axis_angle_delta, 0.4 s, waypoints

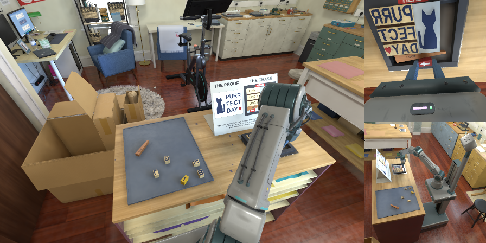R 407 -506 53, -1 1 -100, -2 -100 -1, 35. Base. Camera 4 126 720, 72 -21 -67, -29 -96 0

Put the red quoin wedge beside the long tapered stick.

position: -0.1 1.0 -1.3; rotation: 0.03 -0.06 1.00 0.5; gripper: 2.5
base: 0.0 0.0 0.0
